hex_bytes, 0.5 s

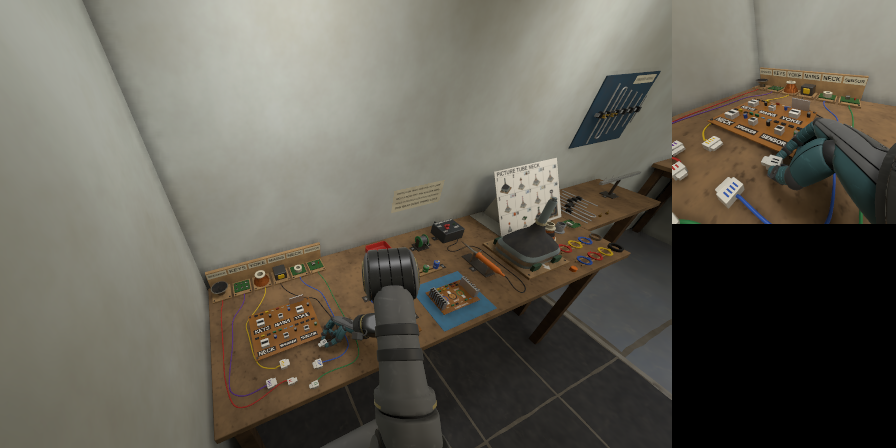R -30 755 437, -60 72 -34, -50 -1 87, 3, tips 13 28 104, 13 51 105, 6 37 58. Base. Camera 1543, 0 59 81, 100 0 0

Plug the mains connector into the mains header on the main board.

98088061380347436AFFF80080D7FF80C7F38008018017DB800800800
